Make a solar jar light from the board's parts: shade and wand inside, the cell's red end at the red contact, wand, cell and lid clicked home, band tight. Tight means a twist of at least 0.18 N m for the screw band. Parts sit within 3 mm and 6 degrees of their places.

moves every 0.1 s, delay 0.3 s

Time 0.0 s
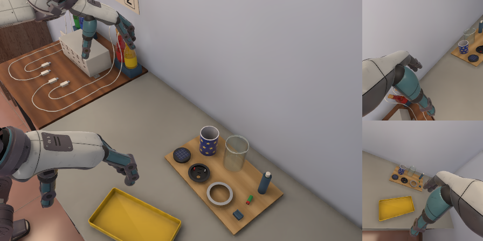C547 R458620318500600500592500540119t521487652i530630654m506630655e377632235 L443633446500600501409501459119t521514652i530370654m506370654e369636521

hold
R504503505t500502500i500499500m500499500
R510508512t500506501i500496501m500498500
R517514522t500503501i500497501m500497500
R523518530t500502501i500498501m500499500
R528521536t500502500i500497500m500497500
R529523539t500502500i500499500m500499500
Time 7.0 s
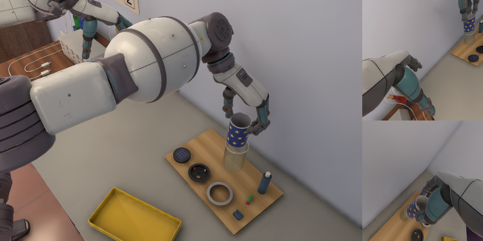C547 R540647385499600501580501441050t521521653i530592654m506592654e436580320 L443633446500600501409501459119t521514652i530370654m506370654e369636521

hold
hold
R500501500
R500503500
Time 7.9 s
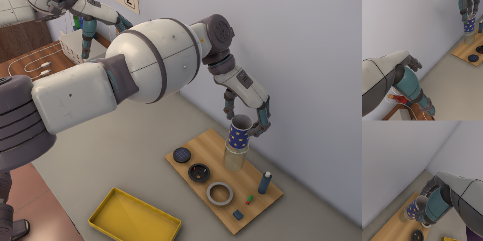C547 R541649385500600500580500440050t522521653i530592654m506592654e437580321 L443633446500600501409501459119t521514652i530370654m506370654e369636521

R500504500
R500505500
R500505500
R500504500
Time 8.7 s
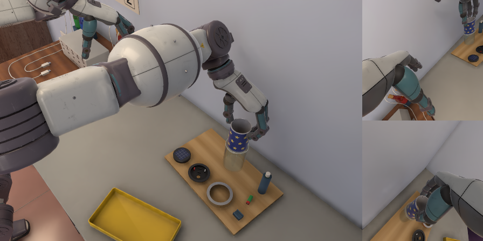C547 R541652385500600499580499440050t522521653i530592654m506592654e437582321 L443633446500600501409501459119t521514652i530370654m506370654e369636521

R500515500e505517496
R500525499e506519497
R500528500e505516499
R499525501
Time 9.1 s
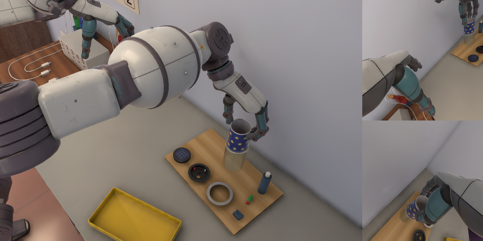C547 R541654385500600499580499440050t522521653i530592654m506592654e438583321 L443633446501600500409501459119t521514652i530370654m506370654e369636521

R499519500t500507499i500495499
R500509500500500500500t500502500i500498500m500499500
Rt500499500i500501500m500501500
hold
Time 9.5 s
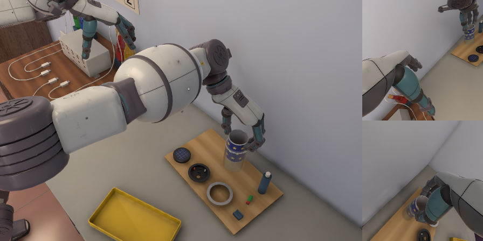C547 R541665385500600499580499440050t522521653i530592654m506592654e439590320 L443633446500600501409501459119t521514652i530370654m506370654e369636521

R499501500t500499500i500501500m500501500
Ri500501500m500501500
R500500500t500497500i500503500m500503500
Rt500495500i500507500m500508500
Rt500496500m500507500
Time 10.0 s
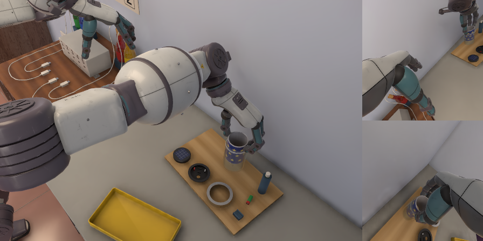C547 R541667385500600499580499440053t522520653i530593654m506593655e440591320 L443633446500600501409501459119t521514652i530370654m506370654e369636521

Rt500498500m500504500
hold
hold
hold
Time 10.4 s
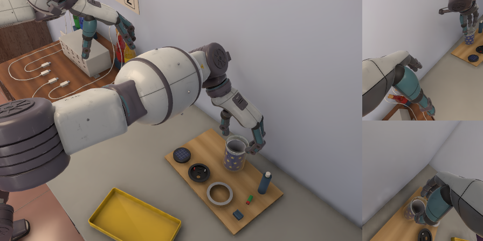C547 R541667385500600499580499440064t522516653i530599655m506600655e440591320 L443633446500600501409501459119t521514652i530370654m506370654e369636521

hold
R500492500500507500500
R498484499500514500500t500499500i500502500m500501500
R486486493500522500500
R472495485500529500500i500501500
R464505479499533500500t500499500i500501500m500501500
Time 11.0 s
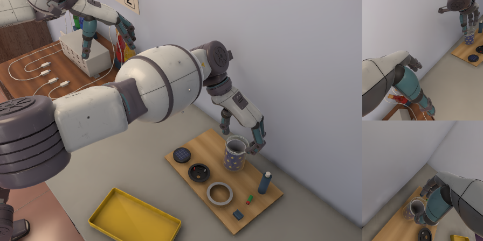C547 R540665385500600499576500435065t522515653i530600654m506601655e440590321 L443633445500600501409501459119t521514652i530370654m506370654e369636521

R461512477499535501500t500499500i500501500m500501500
R461519479499535502500t500498500i500502500m500502500
R463524484499535502500i500501500e503516496
R473532493499534502500t500497500i500502500m500502500
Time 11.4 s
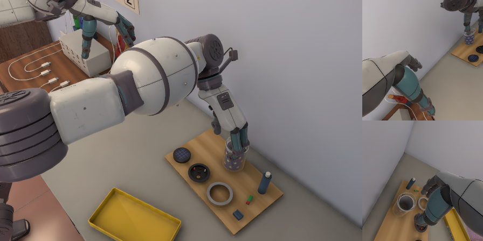C547 R529664378501600500542500409067t522514653i530602654m506602655e439587322 L443633446500600500409501459119t521514652i530370654m506370654e369636521

R483538500499532502500t500499500i500501500
R492535503499526502500t500498500i500502500m500502500
R497526502500519501500
R499513500500510501500
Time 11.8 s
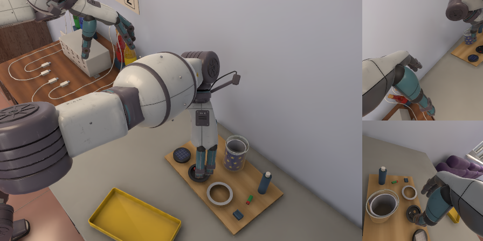C547 R515675373501600500493500400071t521512653i530604654m505604655e440593320 L443633445501600501409501459119t521514652i530370654m506370654e369636521

hold
hold
hold
hold
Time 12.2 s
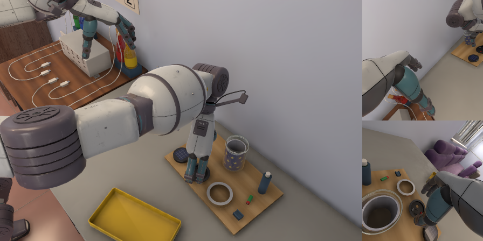C547 R514684374500600500470500404074t521511653i530605654m505605655e443601326 L443633446500600501409501459119t521514652i530370654m506370654e369636521

R500503500
R500505500
R500506500
R500505500500500499500
R499505500
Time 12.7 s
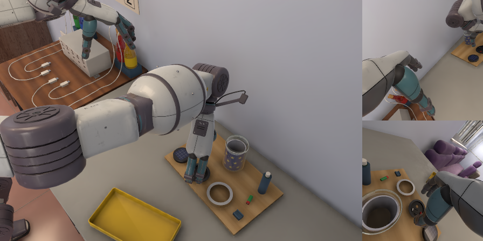C547 R514684374500600500471500404074t521511653i530605654m505605655e443601327 L443633446500600501409501459119t521514652i530370654m506370654e369636521

R499506500
R500506500
R500506500
R500506500
